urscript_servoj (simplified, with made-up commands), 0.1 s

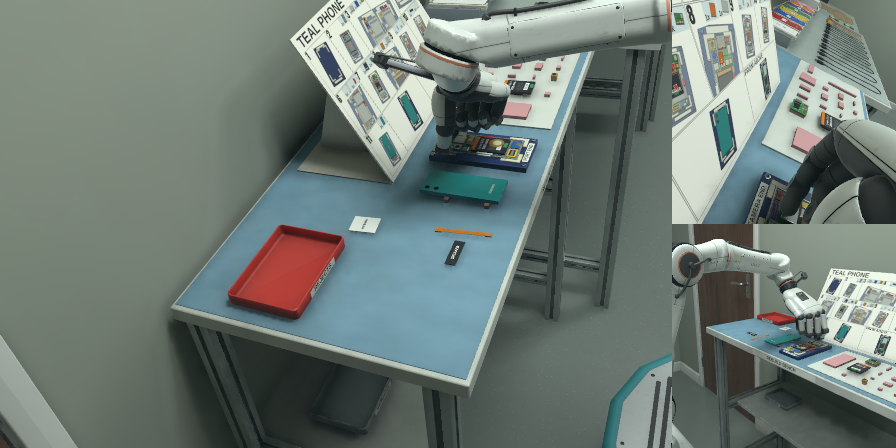R joints -13 15 83 -71 104 81, 642 -16 23, 16 -1 -99, -7 -100 0, 2, tips 24 50 155, 26 84 157, 9 62 105, -14 57 94, -31 56 84. Torso joints 281. Base. Camera 300 975 710, 41 -66 -63, -90 -41 -15
servoj([-0.2244, 0.2609, 1.4553, -1.2341, 1.8198, 1.4220])
rq_move(251)
set_thumb([0.024, 0.050, 0.155])
set_index([0.026, 0.084, 0.157])
set_middle([0.009, 0.062, 0.105])
set_ring([-0.014, 0.057, 0.094])
set_little([-0.031, 0.056, 0.084])
set_torso([0.281])
set_base([0.000, 0.000, 0.0000])

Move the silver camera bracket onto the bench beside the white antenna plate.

servoj([-0.2276, 0.2612, 1.4588, -1.2363, 1.8166, 1.4303])
rq_move(252)
set_middle([0.008, 0.061, 0.105])
set_ring([-0.014, 0.057, 0.093])
set_little([-0.030, 0.056, 0.084])
set_base([0.000, 0.000, 0.0003])
